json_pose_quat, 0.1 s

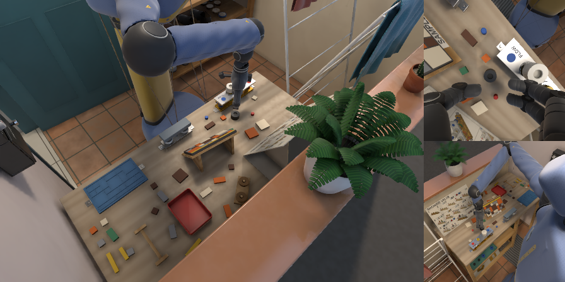R 536 -310 117, -2 2 -100, -25 97 2, 47, tips 0 -35 158, 15 34 160, -15 34 160. Base. Camera 721 -1112 1009, -19 51 -84, 93 36 1
{"arm": {"position": [0.536, -0.310, 0.117], "rotation": [0.006, 0.124, -0.992, -0.011], "gripper": 0.047, "thumb": [0.000, -0.035, 0.158], "index": [0.015, 0.034, 0.160], "middle": [-0.015, 0.034, 0.160]}, "base": [0.000, 0.000, 0.000]}

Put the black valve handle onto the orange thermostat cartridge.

{"arm": {"position": [0.541, -0.318, 0.082], "rotation": [0.005, -0.041, -0.999, -0.008], "thumb": [0.000, -0.035, 0.159]}, "base": [0.000, 0.000, -0.001]}
